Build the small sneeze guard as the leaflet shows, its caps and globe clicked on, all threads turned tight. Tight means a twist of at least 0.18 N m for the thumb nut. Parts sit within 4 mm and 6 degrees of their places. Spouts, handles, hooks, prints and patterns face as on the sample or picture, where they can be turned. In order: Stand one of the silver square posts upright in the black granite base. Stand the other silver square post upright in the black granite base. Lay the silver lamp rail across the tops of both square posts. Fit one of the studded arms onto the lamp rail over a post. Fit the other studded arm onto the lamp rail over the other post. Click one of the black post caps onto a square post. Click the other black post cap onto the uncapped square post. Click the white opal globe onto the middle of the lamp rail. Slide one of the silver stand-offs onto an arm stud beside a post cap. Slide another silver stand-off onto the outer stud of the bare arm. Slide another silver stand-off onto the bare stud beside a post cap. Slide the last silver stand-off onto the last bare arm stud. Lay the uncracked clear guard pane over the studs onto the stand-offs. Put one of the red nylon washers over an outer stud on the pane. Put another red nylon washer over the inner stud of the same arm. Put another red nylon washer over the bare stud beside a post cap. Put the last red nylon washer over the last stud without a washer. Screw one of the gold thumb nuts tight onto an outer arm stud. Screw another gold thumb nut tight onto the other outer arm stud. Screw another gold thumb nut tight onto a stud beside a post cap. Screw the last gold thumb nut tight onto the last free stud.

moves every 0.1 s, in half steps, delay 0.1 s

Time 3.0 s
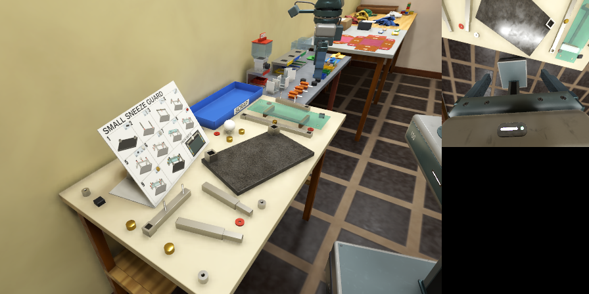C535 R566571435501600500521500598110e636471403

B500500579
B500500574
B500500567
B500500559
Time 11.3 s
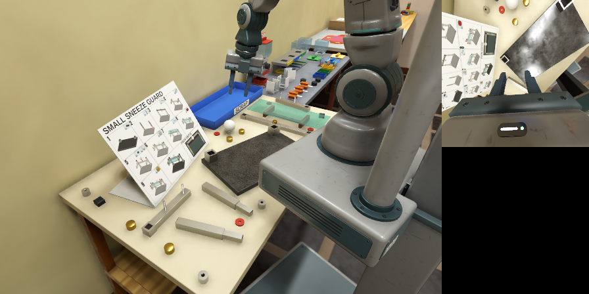C535 R510597452482598503597518486040e558471409

R458556426493550512500
R457556423492552514500
R458554420491550513500
R459554418488548515500
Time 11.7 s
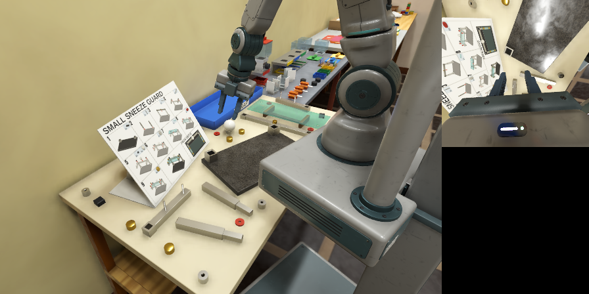C535 R502607438476597506586524455040e551473410

R462554415486548514500
R464554415485548516500
R461552412485548518500
R459552411485548518500
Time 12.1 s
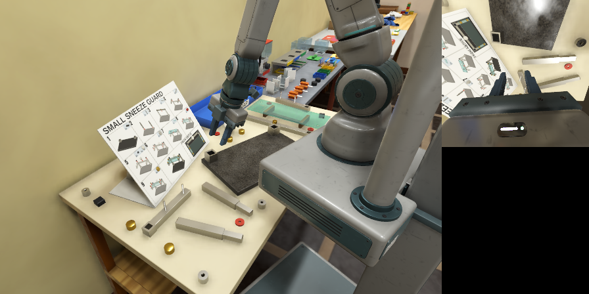C535 R493620419468594508559526424040e539484426

R459554411485548518500
R461554412485548516500
R465552414485548518500
R470552416483548517500e400606502
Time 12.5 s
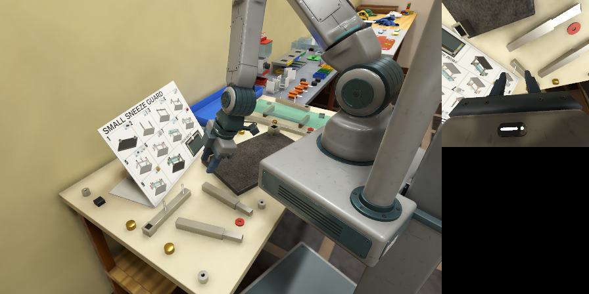C535 R485631401461591510527522406040e520504436

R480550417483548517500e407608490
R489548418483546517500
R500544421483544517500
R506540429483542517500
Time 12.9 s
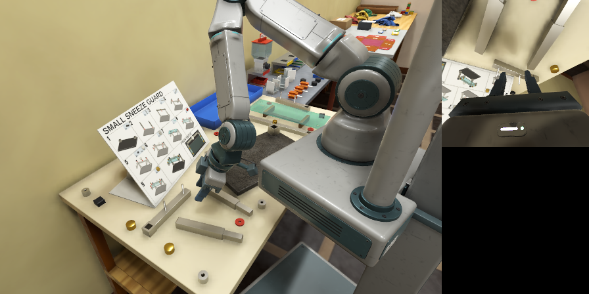C535 R481641384454588514492511401040e502526432

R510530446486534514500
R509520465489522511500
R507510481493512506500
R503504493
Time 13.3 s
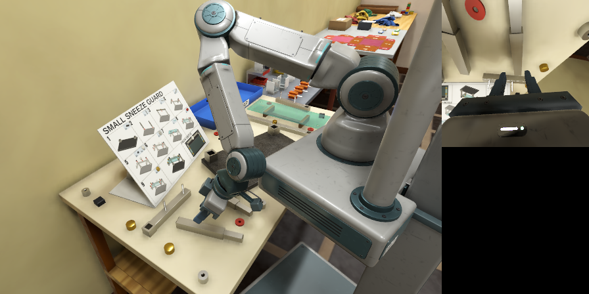C535 R483647374450585516470501405040e495539427

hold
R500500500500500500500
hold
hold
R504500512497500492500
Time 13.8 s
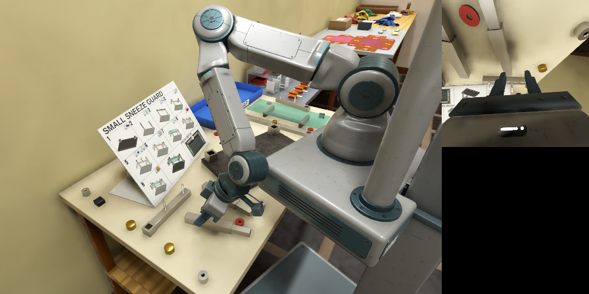C535 R483647373450585516469500405040e495539427

R508502524495500485500
R509502531495500481500
R509502527494500483500
R505500515495500490500
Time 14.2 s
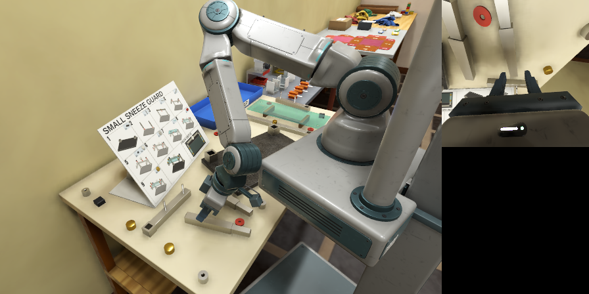C535 R485648378460591513469500405040e500535434

hold
R500500500
hold
R500502500
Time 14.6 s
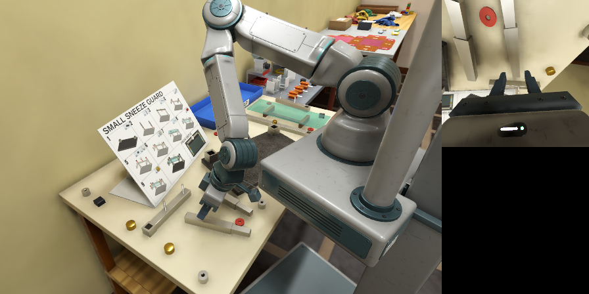C535 R485648379461591512469500405040e501534436

R502516501
R503532499
R501542498
R501544498
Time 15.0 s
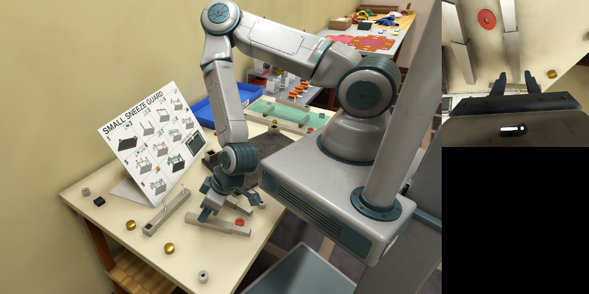C535 R485653379461591512469500405040e499539435

R500540500
R500534500
R500520500
R500508500
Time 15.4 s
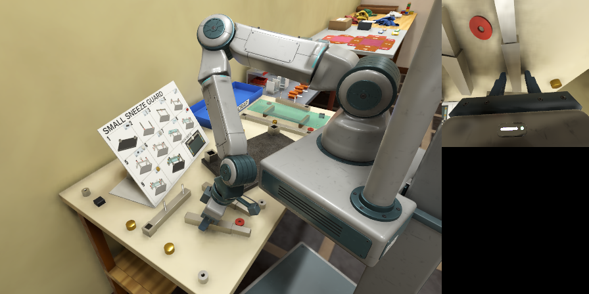C535 R485660378461591512469500405040e497545435

hold
R502500501501500498460
hold
hold
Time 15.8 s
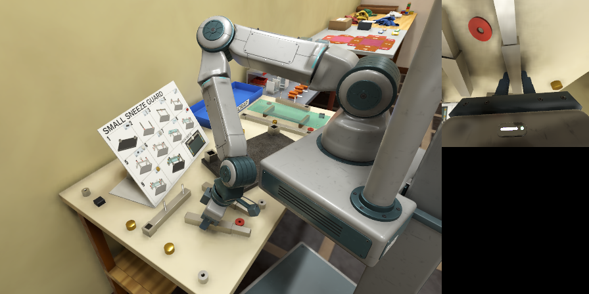C535 R485660379462591513469500405023e497546434

hold
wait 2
R499474504504494500500
R496448509509488499500
R490438520519478496500
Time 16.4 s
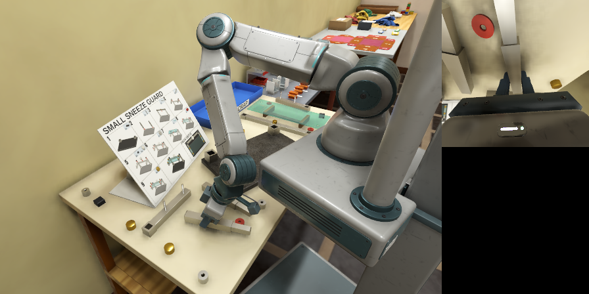C535 R485655379461591514473503404023e498540434

R487444527527470496500
R485450533534464494500
R484454535534462494500
R484456535534460494500
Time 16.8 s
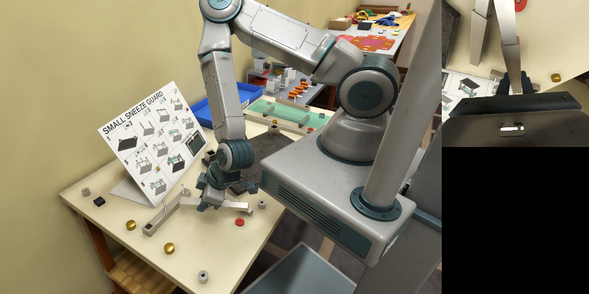C535 R482645386460589524497525403023e500524426

R484458537535462492500
R484458537535462492500
R485460539535462492500
R486464542535462492500
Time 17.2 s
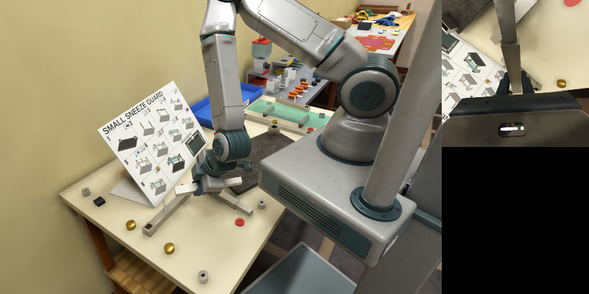C535 R478637393457584533525547415023e504512419

R487468544536464490500
R486472546537464488500e515472484
R489476551537466487500
R489480556538466485500
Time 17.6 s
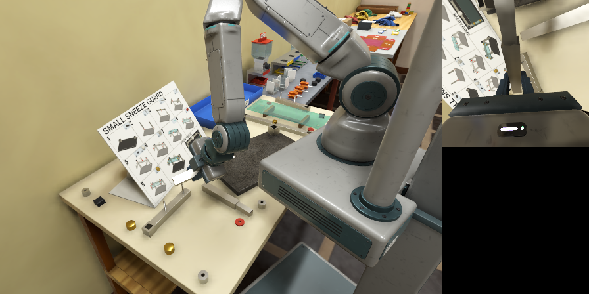C535 R476631402453578541546561436023e507507416

R491482557538468485500
R493484557538468485500
R497484559539470483500
R498484561540470481500
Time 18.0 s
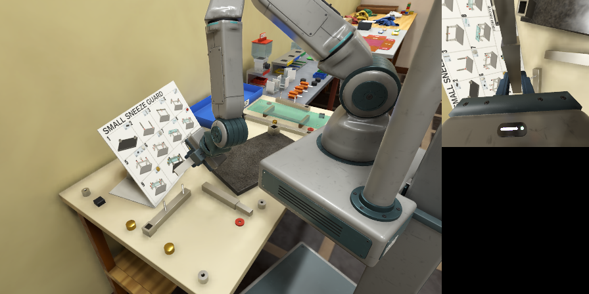C535 R474628415451570551567568471023e509503413

R498484561540472479500
R500486560540472479500
R503488559538474478500
R510492557539474476500
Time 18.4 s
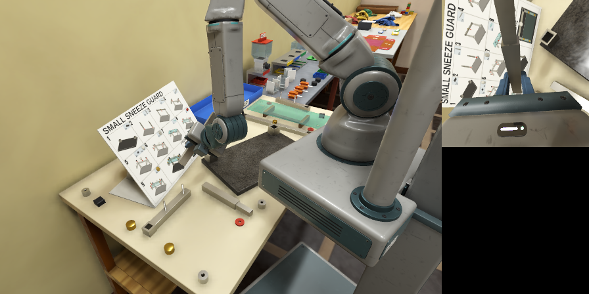C535 R474625428449562560580560504023e509502412

R514496557540476475500
R520502555540478475500
R522506554540478475500
R527508551541478473500
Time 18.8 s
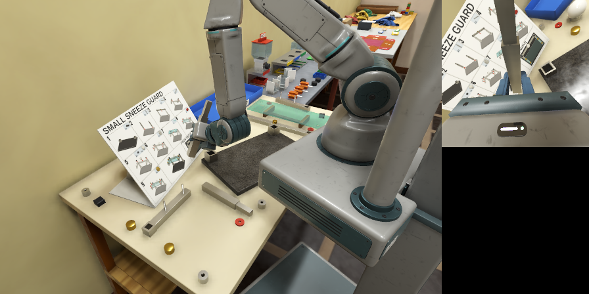C535 R478625439449554567586540533023e505506410

R530510550541480473500
R531514546539482472500
R530514544535482475500
R526512533529486481500
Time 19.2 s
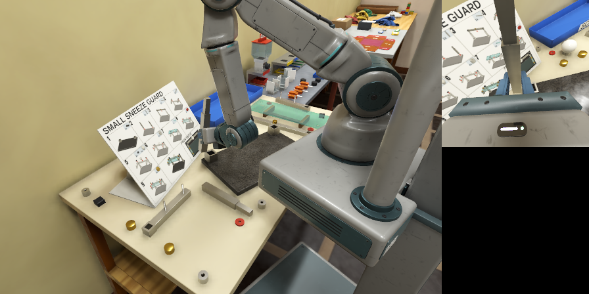C535 R484628449449545573584511553023e499515409

R519508524520492486500
R510504513511496494500
R504500506505498498500
hold
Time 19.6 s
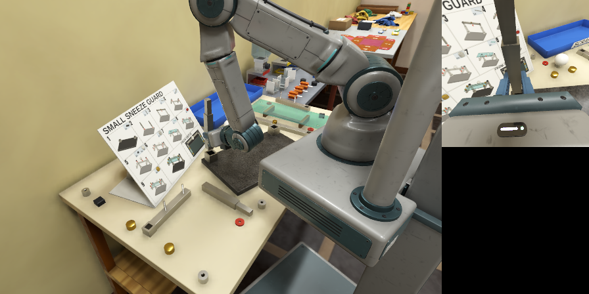C535 R486629452448540575582500557023e497520409

hold
R506514496500500500500
R508528495
R508530495
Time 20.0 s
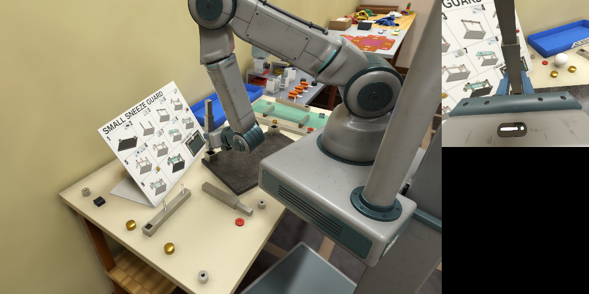C535 R487632452448540575582500557023e495523409

R503522497
hold
R500504500
hold
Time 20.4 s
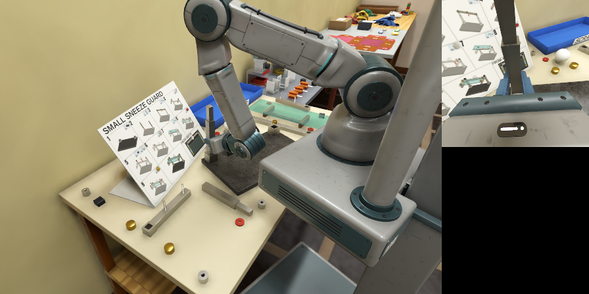C535 R487635452448540575582500557023e493527409

hold
R502512501
R502526501
R502534501
R502530501
